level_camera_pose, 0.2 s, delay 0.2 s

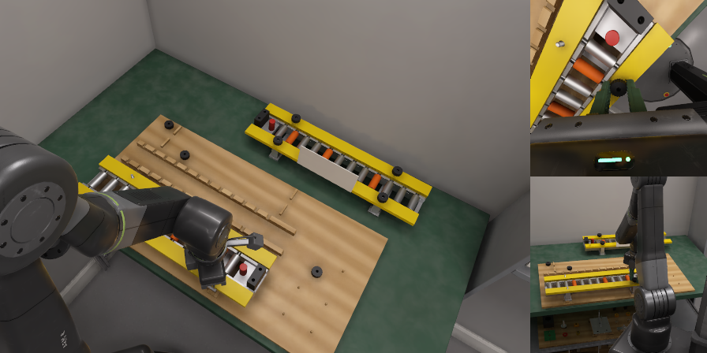R -59 818 285, 0 100 0, 21 0 -98, 24. Base. Camera 905, 5 84 54, 100 -6 0
R485704321500600500521500402024 B500500500

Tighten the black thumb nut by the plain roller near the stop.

R485705321500600500441500419000
